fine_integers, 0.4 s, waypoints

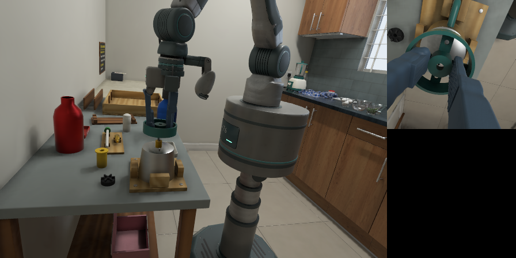R 486 226 981, 0 0 -100, -99 11 0, 31. Base. Camera 633 806 1171, -35 -89 -31, -94 33 12
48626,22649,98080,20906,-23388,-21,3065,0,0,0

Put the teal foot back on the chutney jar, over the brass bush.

48728,22646,96203,20912,-23390,-12,2217,0,-2,1
